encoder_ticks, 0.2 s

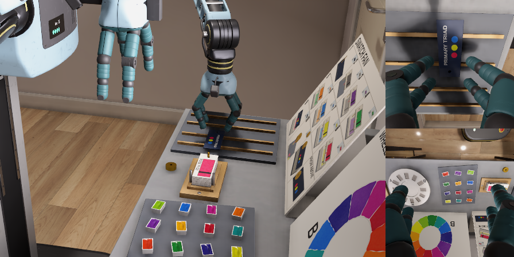R joints 137 79 -107 115 -69 112 129, 366 -348 320, 0 0 -100, 0 100 0, 112, tips 19 -66 131, 19 66 131, -19 66 131, -19 -66 131. L joints 97 25 -113 94 -85 69 -114, 467 76 55, -1 1 -100, -100 2 1, 43, tips 19 30 131, 19 -30 131, -19 -29 132, -19 30 131. Torso joints 637. Base. Camera 579 -1091 611, -13 89 -44, 99 16 3
3602,2948,833,3356,1261,3326,3513,112,19,-66,131,19,66,131,-19,66,131,-19,-66,131,3147,2330,757,3119,1079,2836,753,43,19,30,131,19,-30,131,-19,-29,132,-19,30,131,637,0,0,2048

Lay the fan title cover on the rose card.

3602,2948,833,3356,1261,3326,3513,112,19,-66,131,19,66,131,-19,66,131,-19,-66,131,3142,2327,753,3116,1075,2832,753,44,19,30,131,19,-30,131,-19,-30,132,-19,30,131,637,0,0,2048
